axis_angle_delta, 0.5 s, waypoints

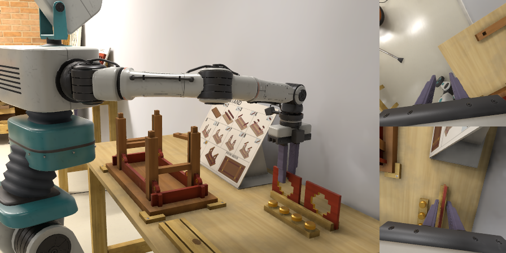R 547 -514 82, 0 0 -100, 96 -28 0, 26. L 309 420 159, 0 0 -100, 77 -64 0, 43. Base. Camera -432 -1102 494, 68 70 -22, 72 -69 1

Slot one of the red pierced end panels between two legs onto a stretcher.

right position: 0.0 -0.1 -0.1; rotation: 0.00 0.11 -0.99 0.5; gripper: 0.0
left position: 0.0 0.0 0.0
base: 0.0 0.0 0.0
